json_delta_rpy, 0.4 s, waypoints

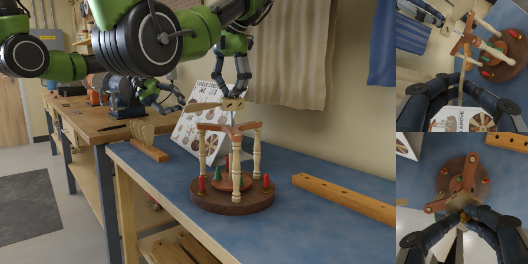R 499 -127 279, 0 0 -100, 6 -100 0, 5, tips 0 -11 144, 12 11 146, -12 11 146. L 507 82 227, 27 -91 -32, -45 18 -88, 0, tips 0 8 144, 12 -8 146, -12 -7 146. Base. Camera -72 -590 361, 68 69 -24, 71 -70 -3

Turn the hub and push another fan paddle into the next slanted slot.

{"right": {"position": {"x": 0.1, "y": 0.0, "z": 0.1}, "grip": 0.00, "thumb": {"thumb_x": 0.0, "thumb_y": 9.3, "thumb_z": -4.1}, "index": {"index_x": 0.0, "index_y": -8.7, "index_z": -3.3}, "middle": {"middle_x": 0.0, "middle_y": -6.9, "middle_z": -2.9}}, "left": {"position": {"x": -9.0, "y": -44.8, "z": 18.9}, "rotation": {"roll": -13.6, "pitch": 6.1, "yaw": 4.5}, "thumb": {"thumb_x": 0.0, "thumb_y": -13.5, "thumb_z": -6.5}, "index": {"index_x": 0.0, "index_y": 10.4, "index_z": -4.9}, "middle": {"middle_x": 0.0, "middle_y": 11.8, "middle_z": -5.8}}, "base": {"forward": 0.0, "left": 0.2, "turn_left": 0.0}}
